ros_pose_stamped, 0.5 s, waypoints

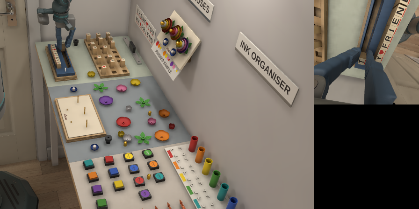R 493 109 909, -1 0 -100, -96 28 1, 17. Base. Camera -222 -1349 1886, 54 57 -62, 79 -60 13
pose: {position: {x: 0.4932, y: 0.1088, z: 0.9090}, orientation: {x: 0.602, y: -0.799, z: -0.004, w: 0.005}}
gripper: {position: 0.0167}
base: {forward: 0.0000, left: 0.0000, turn_left: 0.000}

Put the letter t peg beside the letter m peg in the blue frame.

pose: {position: {x: 0.4934, y: 0.1116, z: 0.8962}, orientation: {x: 0.605, y: -0.796, z: -0.007, w: 0.003}}
gripper: {position: 0.0317}
base: {forward: 0.0002, left: 0.0000, turn_left: 0.000}
